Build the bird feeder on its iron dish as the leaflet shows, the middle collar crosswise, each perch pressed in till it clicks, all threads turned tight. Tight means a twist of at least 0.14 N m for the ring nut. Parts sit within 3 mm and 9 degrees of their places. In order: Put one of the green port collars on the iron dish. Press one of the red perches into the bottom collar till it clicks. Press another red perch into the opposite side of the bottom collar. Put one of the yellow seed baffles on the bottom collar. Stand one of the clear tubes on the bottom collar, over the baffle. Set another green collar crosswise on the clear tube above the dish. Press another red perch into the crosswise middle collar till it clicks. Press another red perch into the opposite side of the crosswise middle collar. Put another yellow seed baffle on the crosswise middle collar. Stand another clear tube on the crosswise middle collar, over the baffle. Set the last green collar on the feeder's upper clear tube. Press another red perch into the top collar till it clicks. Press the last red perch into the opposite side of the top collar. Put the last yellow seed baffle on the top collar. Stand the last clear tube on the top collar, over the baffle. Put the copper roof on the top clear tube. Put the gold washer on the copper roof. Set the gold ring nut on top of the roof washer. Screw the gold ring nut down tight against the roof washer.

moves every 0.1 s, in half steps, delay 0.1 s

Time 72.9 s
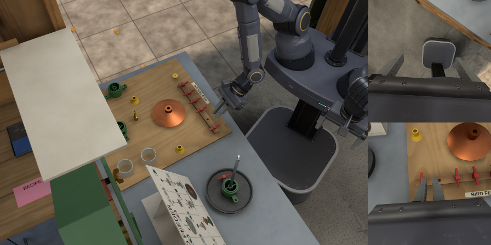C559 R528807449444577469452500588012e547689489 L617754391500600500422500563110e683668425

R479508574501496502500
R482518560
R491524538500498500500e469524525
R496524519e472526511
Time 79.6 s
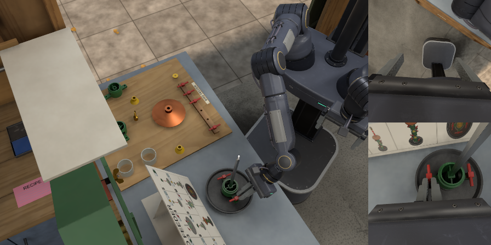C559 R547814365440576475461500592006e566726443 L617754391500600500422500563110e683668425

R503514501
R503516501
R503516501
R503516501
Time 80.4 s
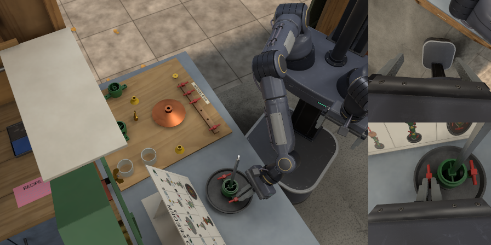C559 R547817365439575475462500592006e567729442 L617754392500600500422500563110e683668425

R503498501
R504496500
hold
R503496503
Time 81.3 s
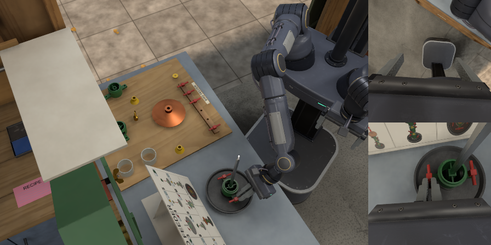C559 R547816365440576475462500592006e566728443 L617754391500600500422500563110e683668425

R503500501501500502510
R503500501501500502506
R503498501
hold
hold
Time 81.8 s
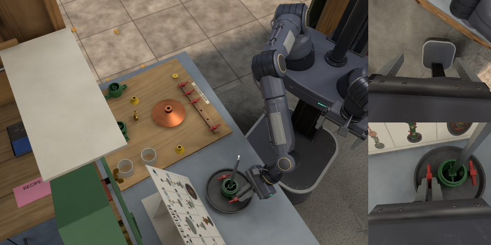C559 R547816365440576475461500592012e567728443 L617754391500600500422500563110e683668425

hold
R505498502
R512488504
R523476509
R538464516
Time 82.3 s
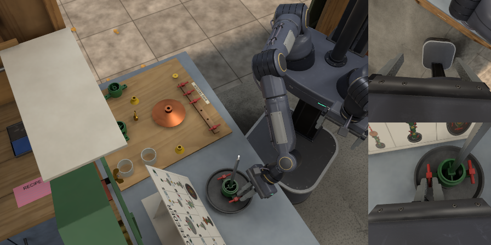C559 R548815365440576475462500592012e567727443 L617754391500600500422500563110e683668425

R551460521500500500524
R550460535500496500500
R537464548500492500500
R505478564500486500500
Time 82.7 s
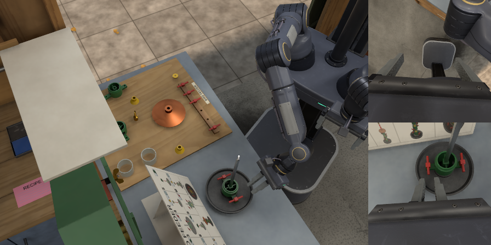C559 R557807371440576474460500591026e568719445 L617754391500600500422500563110e683668425

R478492577500480500500
R459500588500474500500
R454502592500472500500
R450502598501470502500
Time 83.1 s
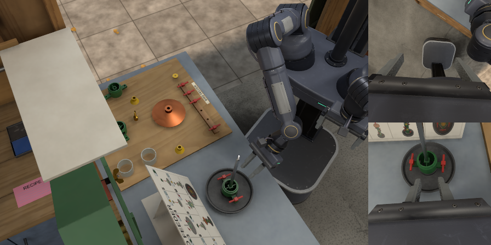C559 R552805387445576464446500584036e561707455 L617754391500600500422500563110e683668425

R451502598501470502500e443466581
R452502599500472500500e442472588
R453502597500472500500e443478592
R451500596500470500500
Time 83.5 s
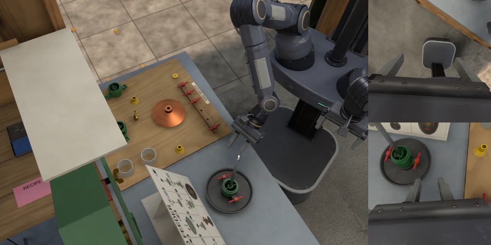C559 R541806407454575453429500571036e549699473 L616754392500600500422500563110e683668425

R444502590498468501500
R432502575498468501500
R418502559500468500500
R403500539501466502500
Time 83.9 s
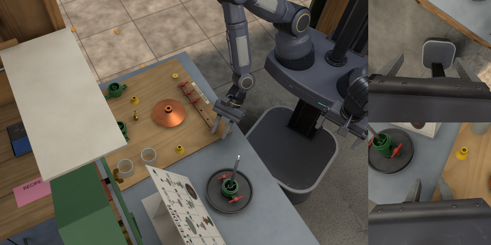C559 R528806425466575443415501552036e538696495 L617754392500600500422500563110e683668425

R400500519499468503500
R398500502498472501500
R406502489500476500500
R424506480500480500500
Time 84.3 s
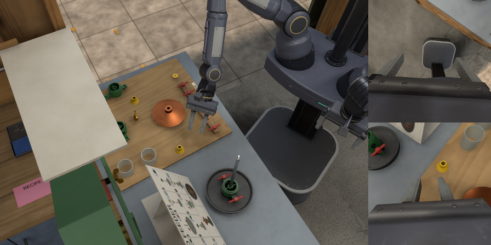C559 R506807428478575437406500533036e531701512 L617754392500600500422500563110e683668425

R444512476498486501500
R467516480498492501500
R487514483
R498508490
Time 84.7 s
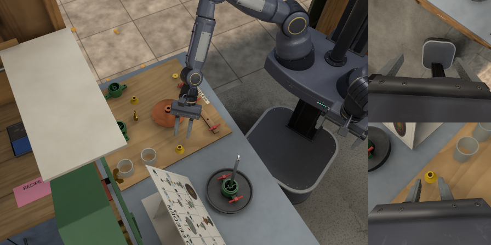C559 R496810424484574435403500524036e526710514 L616754391500600500422500563110e683668425

hold
hold
hold
R502508493
R500520483
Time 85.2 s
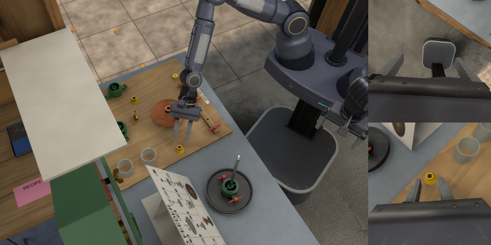C559 R495811423484574435403500524036e525712513 L617754392500600500422500563110e683668425

R496530474
R495532470
R497528475
R498518484501500502464
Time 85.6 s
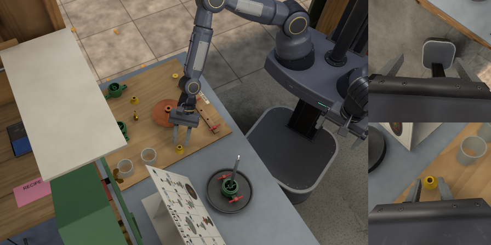C559 R494817418484574435403500524036e523717508 L617754391500600500422500563110e683668425

R499508492
R500502496
hold
hold
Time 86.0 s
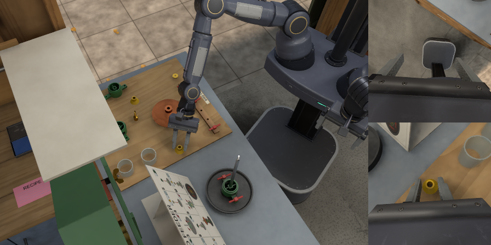C559 R493819415484574435403500524027e522720505 L617754392500600500422500563110e683668425

hold
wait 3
R503484501
R504468500
R509438495
